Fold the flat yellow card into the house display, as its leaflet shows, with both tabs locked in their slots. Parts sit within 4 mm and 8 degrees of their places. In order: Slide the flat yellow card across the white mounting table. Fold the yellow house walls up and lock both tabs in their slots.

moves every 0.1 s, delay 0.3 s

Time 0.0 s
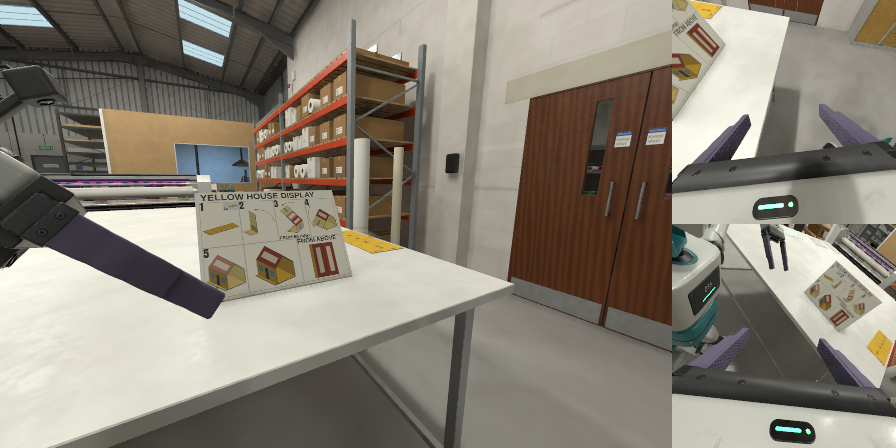C509 R579507290423553536524472593128e631529217 L461531316563567539566481428128e369522247 E515510

hold
E495510
E483536
E468568
E455594
E452601
E458587
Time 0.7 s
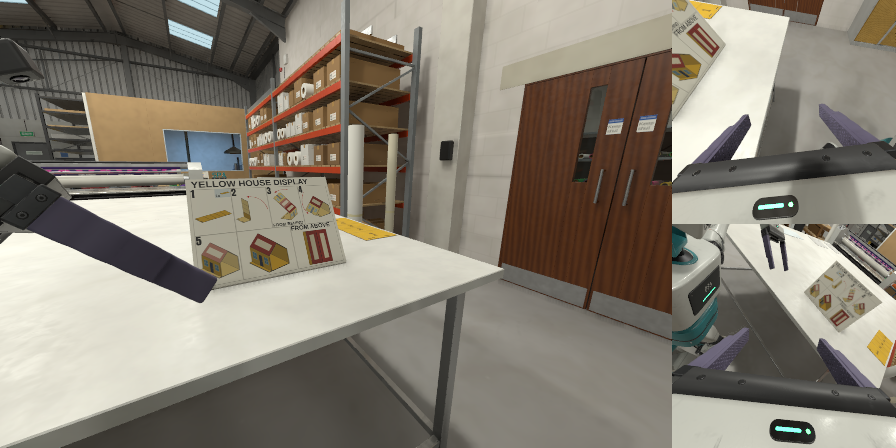C517 R575504295421553532519472594128e631526225 L456528313560567543570481432128e368519239 E511517

E473556
hold
hold
hold
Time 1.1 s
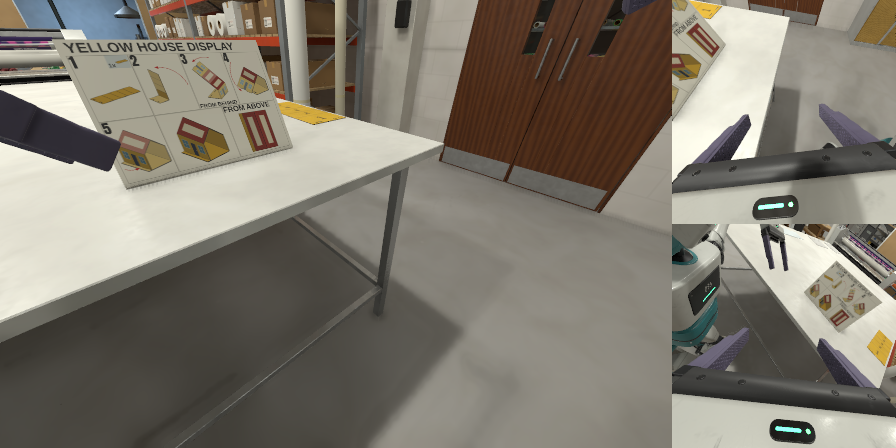C539 R561496310417553516501472596128e629517251 L441519306551567553582481446128e368510216 E501539

hold
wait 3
R500497500e500497500 L500497500e500497500
R500491500e500491500 L500491500e500491500
R500486500e500485500 L500486500e500485500
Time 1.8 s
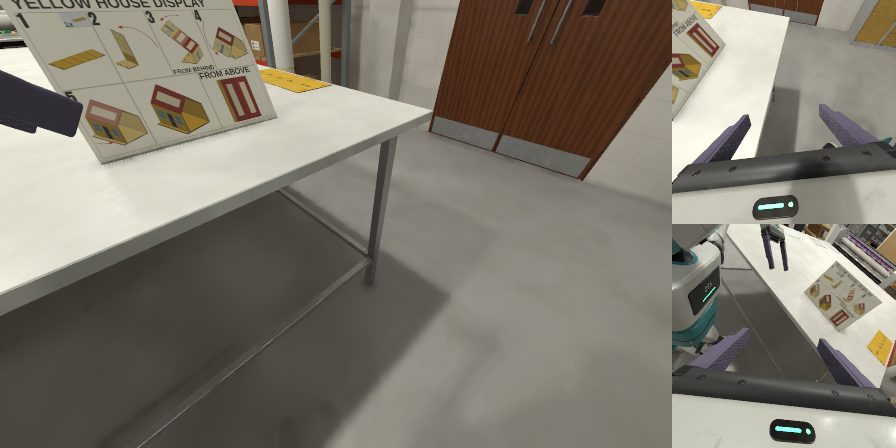C541 R559495311416553515499472596128e629516254 L440519305550567554583481447128e368509214 E500541

R500481500e500481500 L500481500e500481500
R500476500e499478501 L500476500e501477500
R500473500e498476502 L500474500e502475499
R500477500e499478501 L500476500e501477499
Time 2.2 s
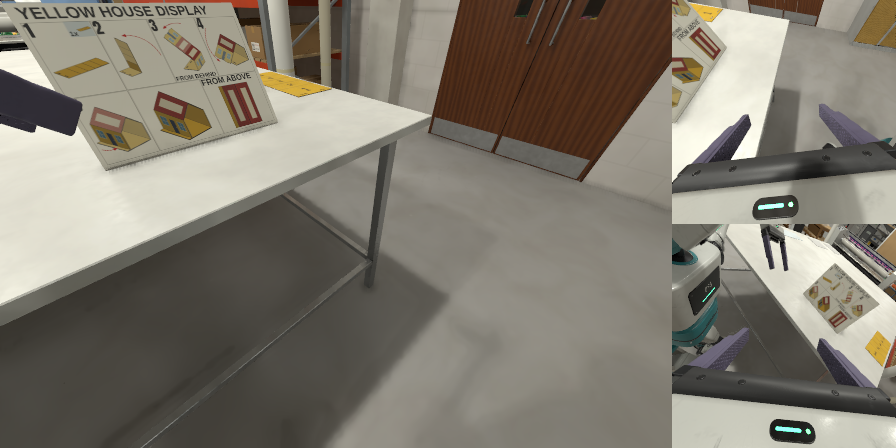C541 R559494311416552515499472596128e629516254 L440518305550567554583481447128e368509214 E500541

R500480500e500480500 L500479500e500479500
R500480500e500480500 L500480500e500480500
R500481500e500481500 L500481500e499481500
R500479500e500479500 L500479500e500479500
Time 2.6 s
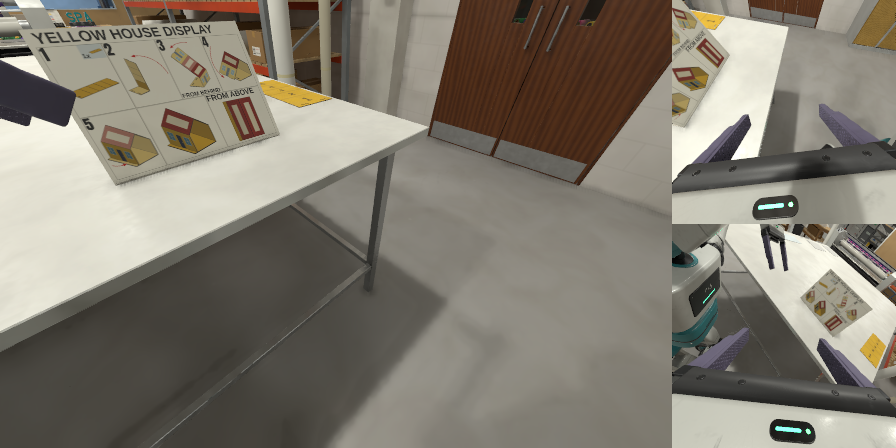C541 R559493311416552515499472596128e628515254 L440517305550567554583481447128e369508214 E500541

R500479500e500478500 L500478500e500479500
R500481500e500480499 L500480500e500480500
R500481500e500481500 L500481500e500481500
R500481500e500481500 L500481500e500481500
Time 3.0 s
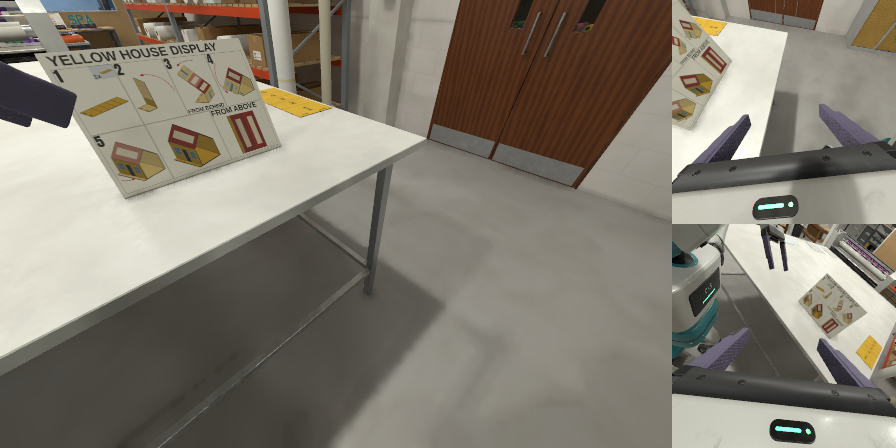C541 R559493311416552515499472596128e628516254 L440517305550567554583481447128e369509214 E500541

R500481500e500481500 L500481500e499481500
R500480500e500480500 L500480500e500480500
R500480500e500480500 L500480500e500480500
R500480500e500480500 L500480500e500480500
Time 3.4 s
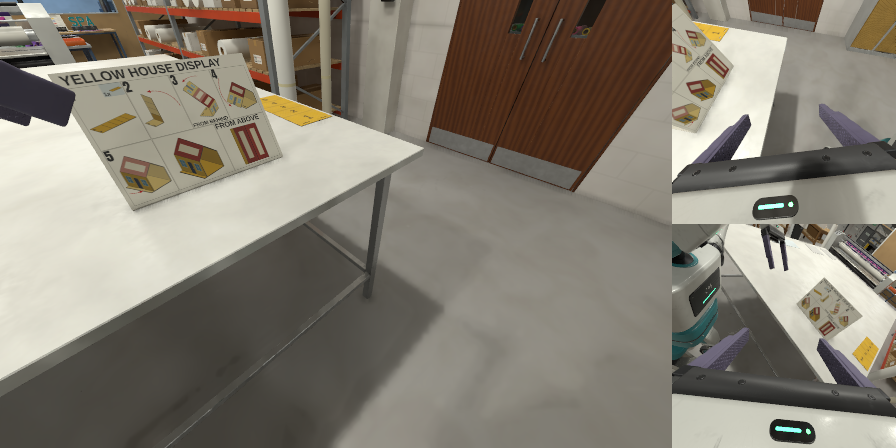C541 R559493311416553515499472596128e628515254 L440517305550567554583481447128e369508214 E500541

R500483500e501482499 L500483500e499482501
R500488500e503485497 L500488500e497487501
R500494500e502491497 L500494500e498493501
hold
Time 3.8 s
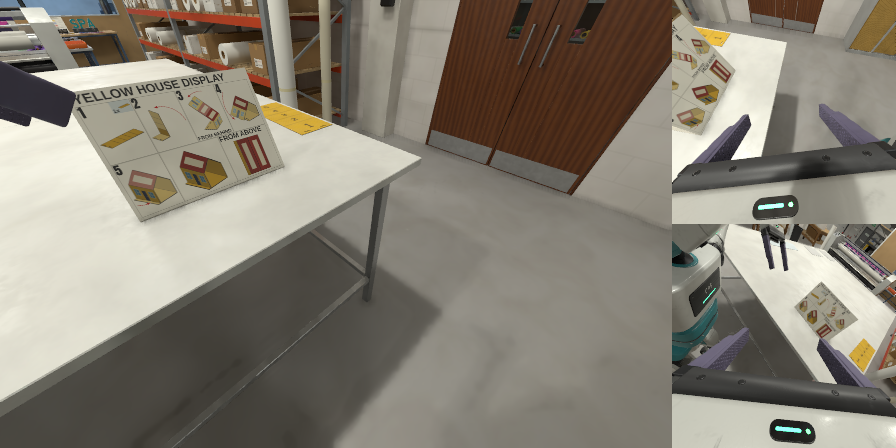C541 R559494311416553515499472596128e628515254 L440517305550567554583481447128e369508214 E500541

R500499500
hold
L500499500
hold
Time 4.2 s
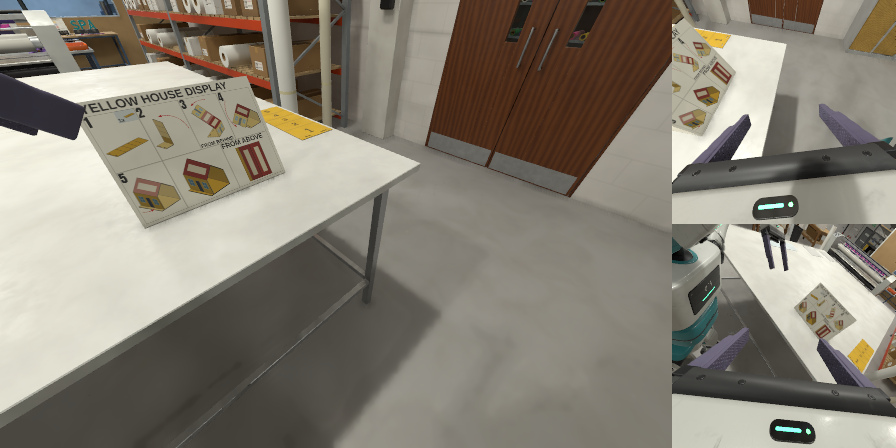C541 R559495311416553515499472596128e629516253 L440519305550567554583481447128e368509214 E500541

B501500497
B502500487
B504500475
L501500501 B506500463
R501500500 B508500452
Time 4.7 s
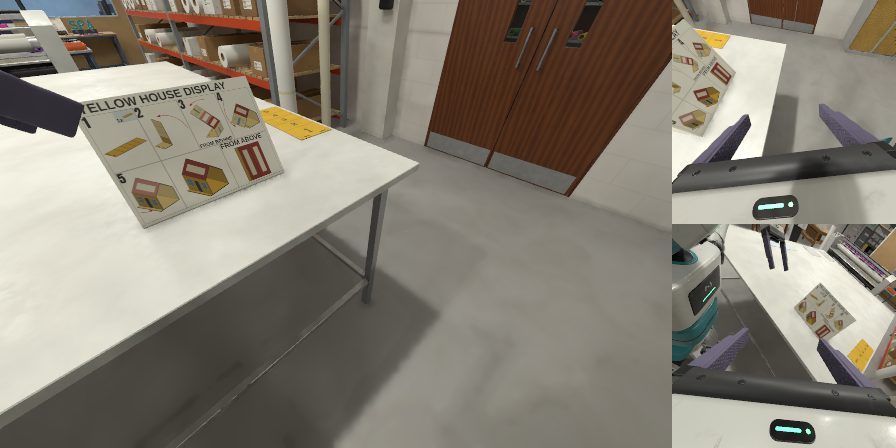C541 R559495311416553515499472596128e629516254 L440519305550567554583481447128e368509214 E500541

R501500500 L501500501 B510499442
B511499435
R502500500 B512499430
B512499426
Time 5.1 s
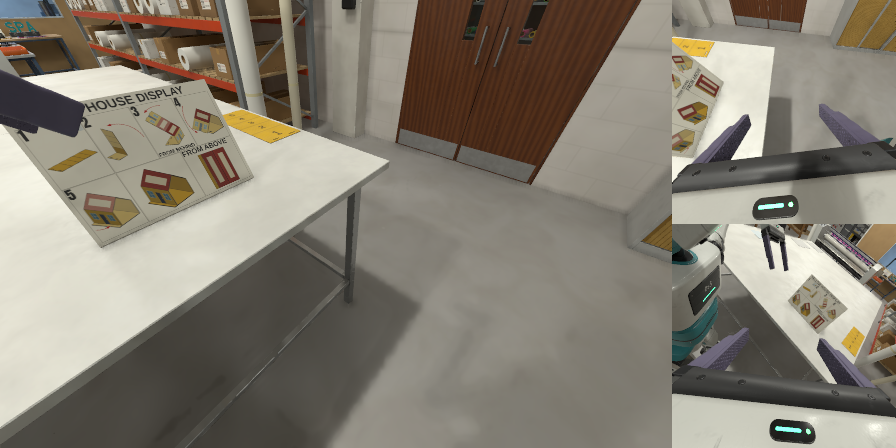C541 R559495311416553515499472596128e629516253 L440519305550567554583481447128e368509214 E500541

B512499425
B512499426
B512500429
B511500433
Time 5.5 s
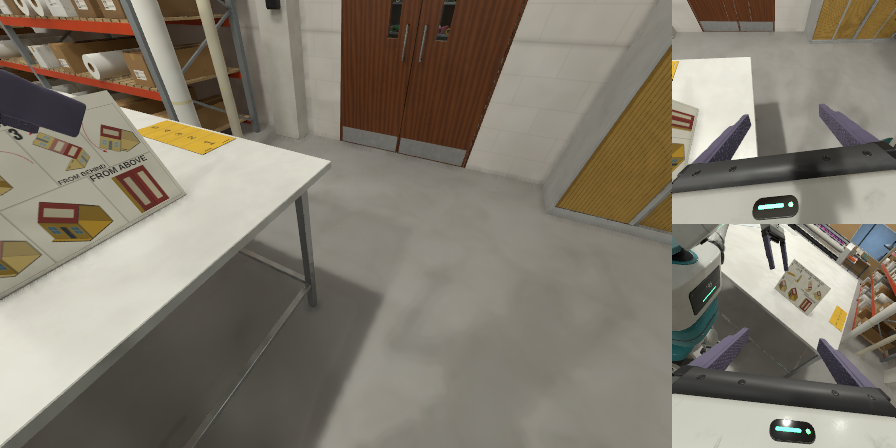C541 R560495311416552515500472596128e629516253 L440519305550568554583481447128e368509214 E500541

B510499440
B509499450
R500500500 B507500460
B505500471
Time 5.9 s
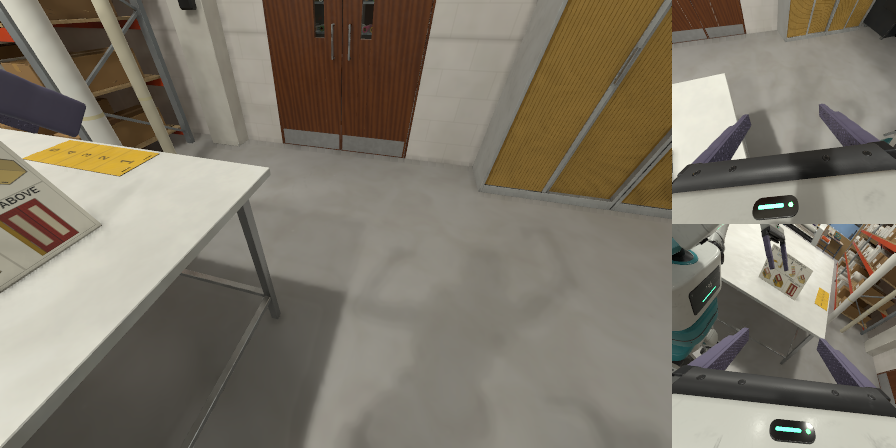C541 R560495311416552515500472596128e629516253 L440519305550568554583481447128e368509214 E500541

B502500484
R498500500 L499500499 B502500495
B506500500
R499500501 L499500500 B514500500
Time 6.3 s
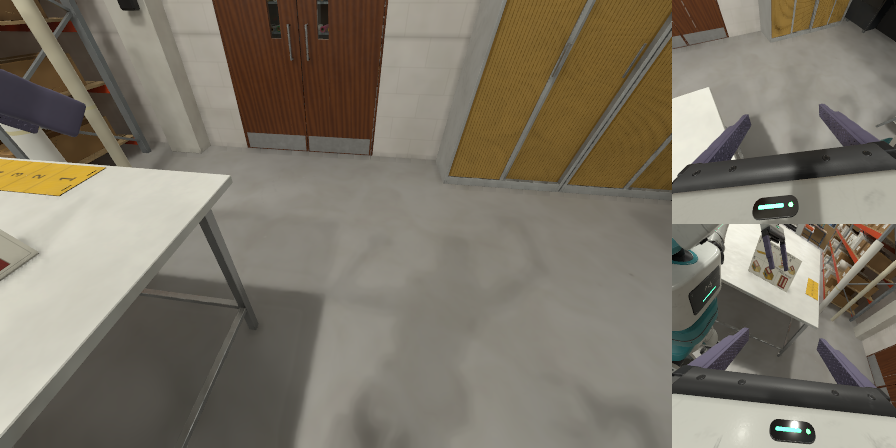C541 R560495311416552515500472596128e629516253 L440519305550568554583481447128e368509214 E500541

B522500500
B531500500
B538500499
B545500499
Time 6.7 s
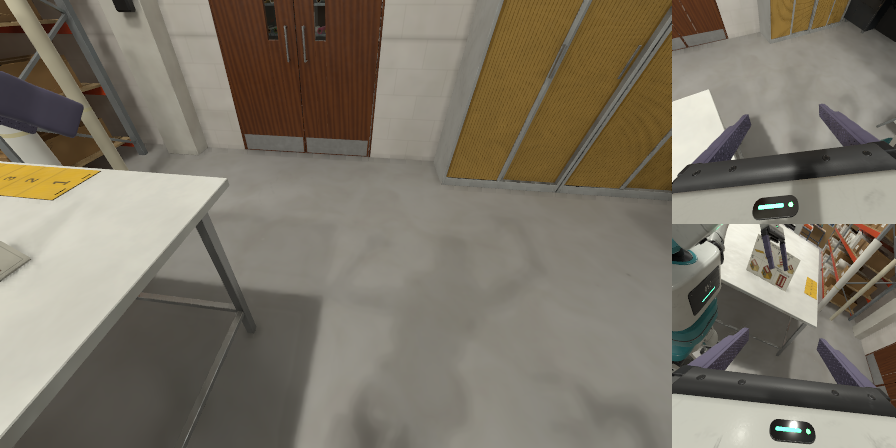C541 R559495311416553515500471596128e629516253 L440519305550567554583481447128e368509213 E500541

B551500499
B556500500
B560500499
B564500499
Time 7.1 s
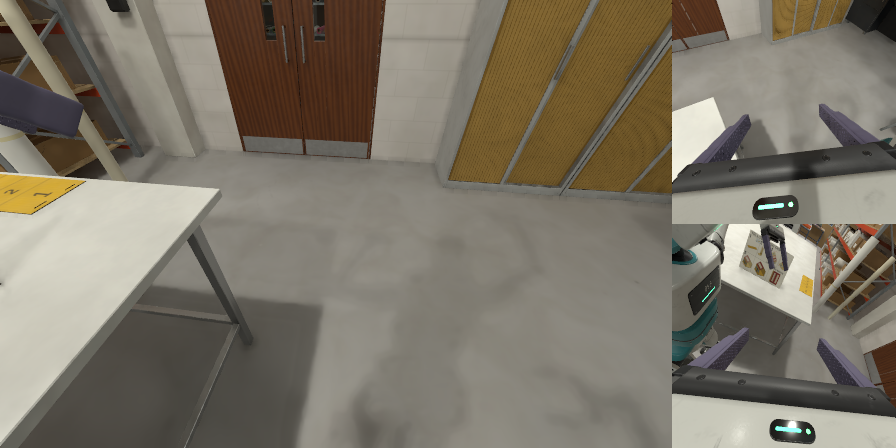C541 R559495311416553515500472596128e629516251 L440519305550567554583481447128e368509212 E500541

B567500499
B569500500
B569500499
B569500499
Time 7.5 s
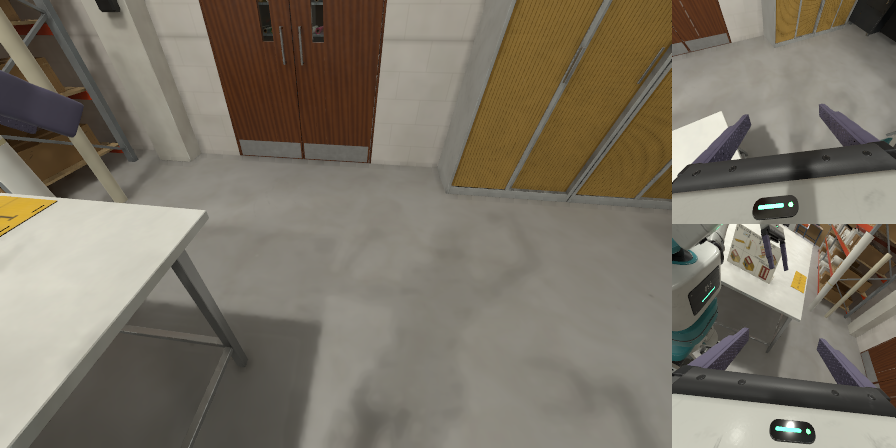C541 R559495311416553515499472596128e629516254 L440519305550567554583481447128e368509214 E500541

B568500499
B566500500
B563500499
B559500499
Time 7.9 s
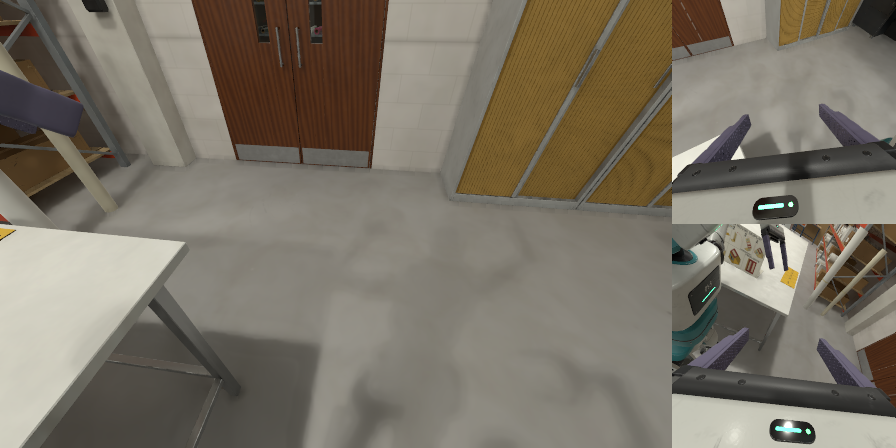C541 R559495311416553515499472596128e629516250 L440519305550567554583481447128e368509210 E500541

B554500499
B548500500
B542500500
B535500500
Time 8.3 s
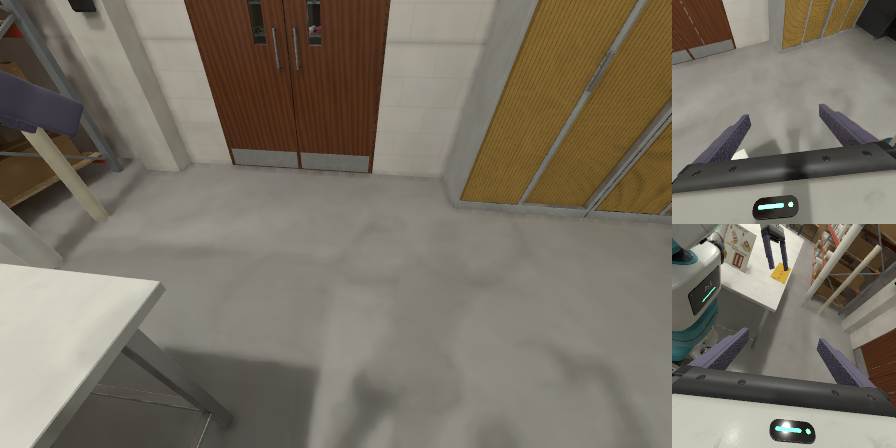C541 R559495311416553515499472596128e629516253 L440519305550567554583481447128e368509214 E500541

B527500499
B519500499
B512500500
hold
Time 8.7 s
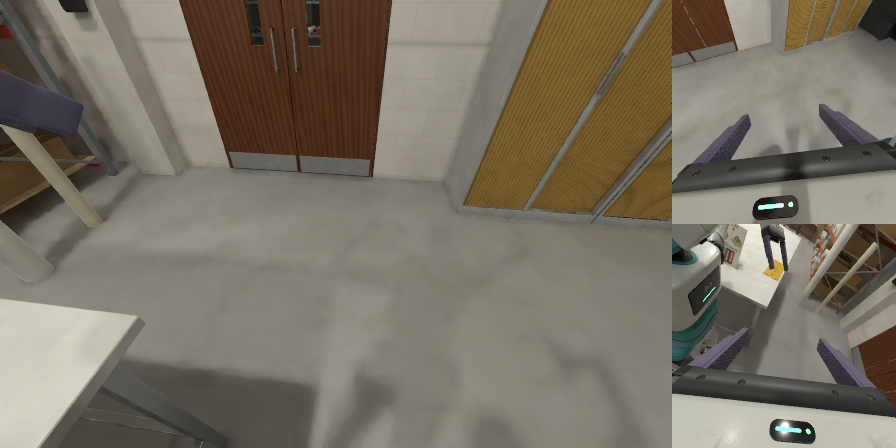C541 R559495311416553515499472596128e629516253 L440519305550567554583480447128e368509214 E500541

B500500504
B500500510
B501500517
B502500524
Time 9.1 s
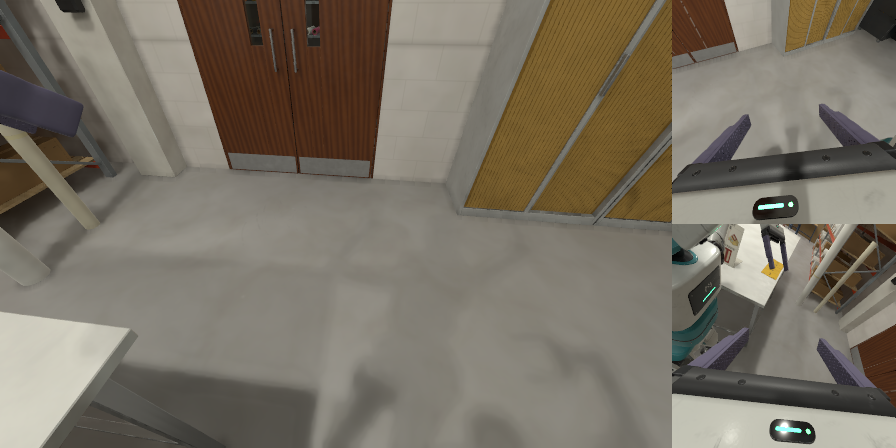C541 R559495311416553515499472596128e629516254 L440519305550567554583481447128e368509214 E500541

B503500530
L499500499 B503500535
R499500500 B503500540
B503500546
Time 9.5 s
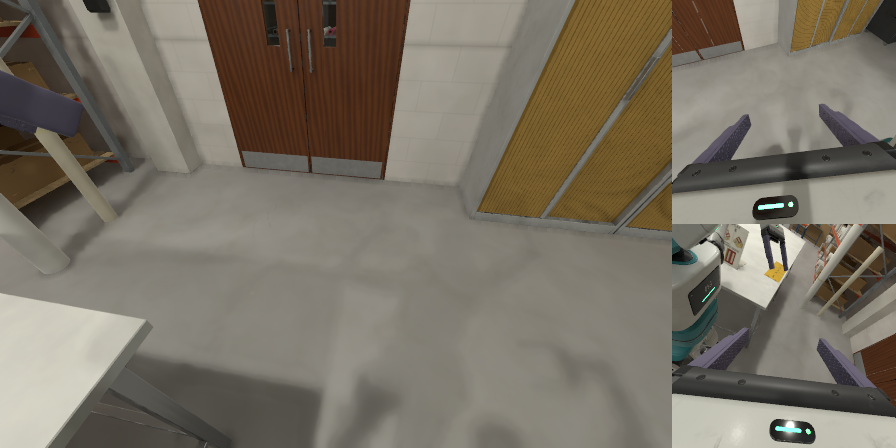C541 R559495311416552515499472596128e629516254 L440519305550567554583481447128e368509214 E500541

B503500552
B504500557
B504500561
B504500565
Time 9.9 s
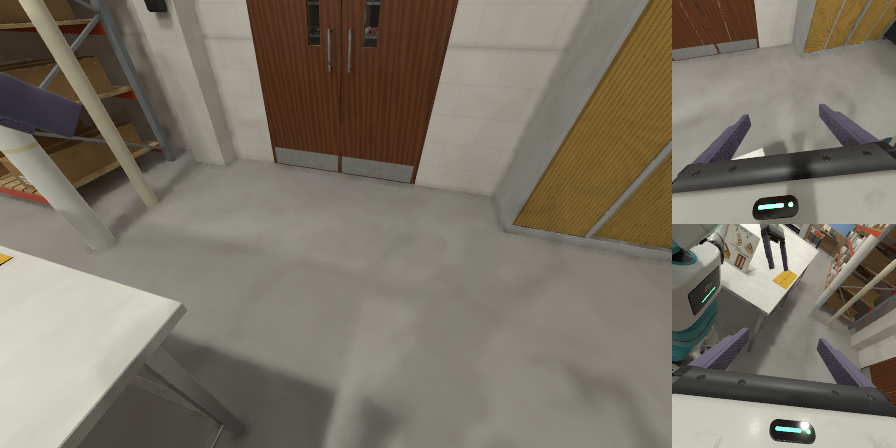C541 R559495311416552515499472596128e629516254 L439519305550567554583481447128e368510214 E500541

B504501569
R499500500 L499500499 B505501573
B505500576
B505500578
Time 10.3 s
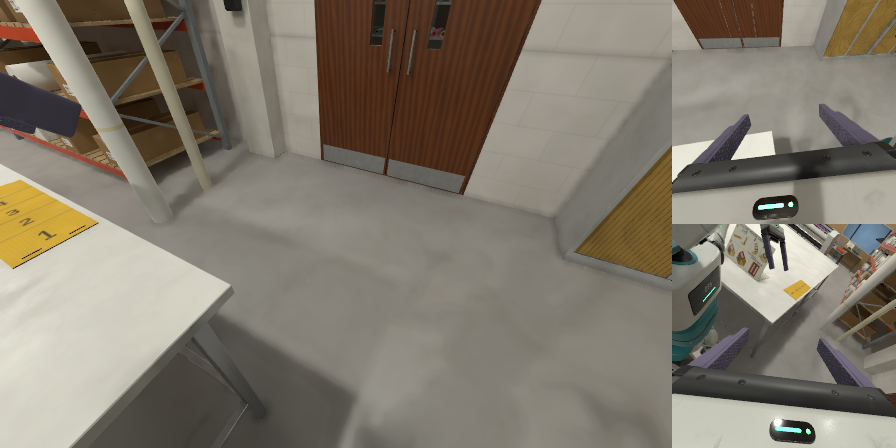C541 R559495311416553515499472596128e630516250 L439519305550567554583481447128e368510217 E500541

B506500580
B506500582
B505501583
B505501584
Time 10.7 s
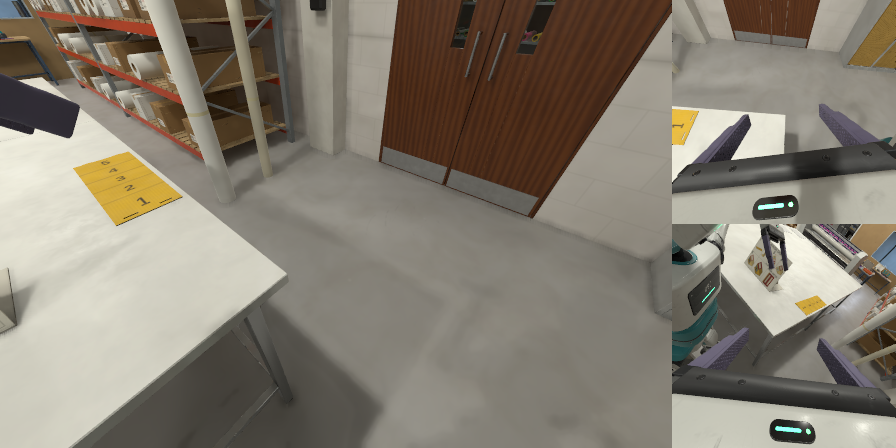C541 R559495311416553515499472596128e629516254 L439519305550567554583481447128e368510214 E500541

B506500584
B506500583
R501500501 B505501582
B505501581
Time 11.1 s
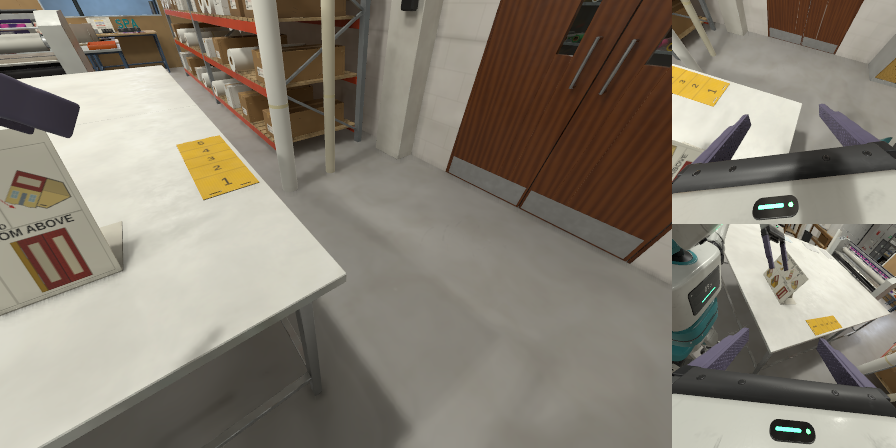C541 R559495311416553515499472596128e629516254 L439519305550567554583480447128e368510214 E500541

B505500580
B505500577
B505500574
B505500571
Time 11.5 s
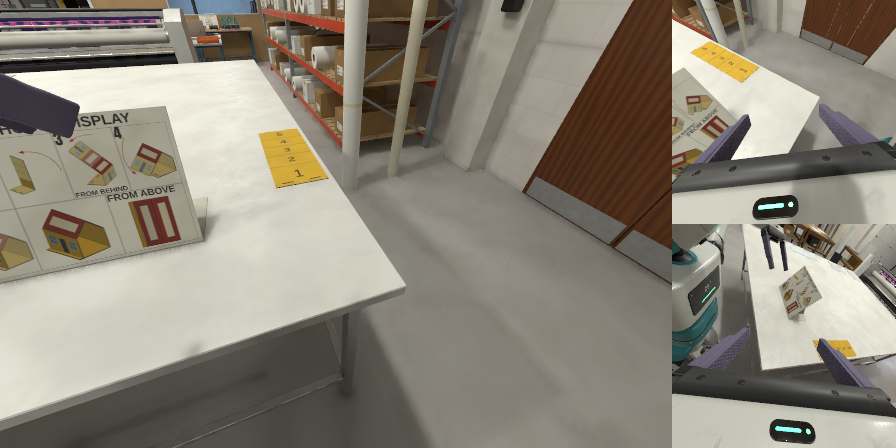C541 R559495311416553515499472596128e629516254 L439519305550567554583480447128e368510214 E500541

L500500500 B505500567
B504501563
B504501559
B503500554
